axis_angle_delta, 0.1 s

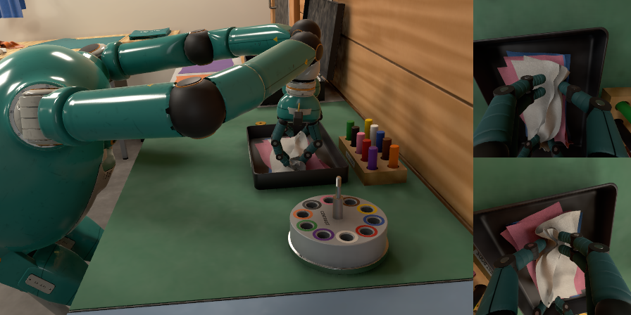R 579 -199 41, -9 3 -100, -97 22 10, 19, tips 0 -19 146, 12 17 147, -12 17 147. L 626 -44 45, -8 2 -100, 97 -21 -8, 20, tips 0 19 145, 12 -18 146, -12 -18 146. Base. Camera 381 -1054 433, 8 91 -40, 99 -11 -7

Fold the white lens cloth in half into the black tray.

right position: 0.1 0.0 0.1; rotation: 0.37 -0.80 0.46 0.1; gripper: 2.5; thumb: 0.0 -0.4 -0.1; index: 0.0 0.4 -0.1; middle: 0.0 0.4 0.0
left position: 0.3 -0.1 0.0; rotation: 0.88 -0.39 -0.28 0.1; gripper: 2.5; thumb: 0.0 0.3 0.0; index: 0.0 -0.2 0.0; middle: 0.0 -0.3 0.0
base: 0.0 0.0 0.0
